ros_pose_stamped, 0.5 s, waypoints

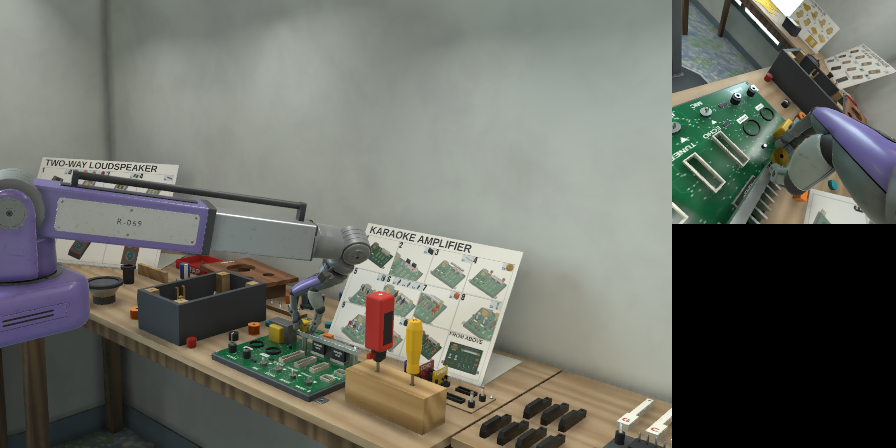R 613 -186 73, 0 0 -100, -17 98 0, 21, tips 15 28 122, 24 65 123, 6 64 123, -9 31 78, -18 32 70. Base. Camera -519 -1331 646, 72 67 -21, 69 -73 3
pose: {position: {x: 0.6130, y: -0.1861, z: 0.0734}, orientation: {x: 0.088, y: -0.996, z: -0.001, w: 0.002}}
gripper: {position: 0.0211}
thumb: {thumb_x: 0.0151, thumb_y: 0.0285, thumb_z: 0.1215}
index: {index_x: 0.0242, index_y: 0.0649, index_z: 0.1228}
middle: {middle_x: 0.0061, middle_y: 0.0643, middle_z: 0.1228}
ring: {ring_x: -0.0091, ring_y: 0.0312, ring_z: 0.0785}
little: {little_x: -0.0182, little_y: 0.0319, little_z: 0.0701}
base: {forward: 0.0000, left: 0.0000, turn_left: 0.000}

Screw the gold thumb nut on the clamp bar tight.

pose: {position: {x: 0.6135, y: -0.1863, z: 0.0739}, orientation: {x: -0.070, y: -0.998, z: -0.001, w: 0.003}}
gripper: {position: 0.0030}
thumb: {thumb_x: 0.0176, thumb_y: 0.0515, thumb_z: 0.1131}
index: {index_x: 0.0220, index_y: 0.0530, index_z: 0.1200}
middle: {middle_x: 0.0057, middle_y: 0.0518, middle_z: 0.1182}
ring: {ring_x: -0.0081, ring_y: 0.0302, ring_z: 0.0745}
little: {little_x: -0.0167, little_y: 0.0314, little_z: 0.0666}
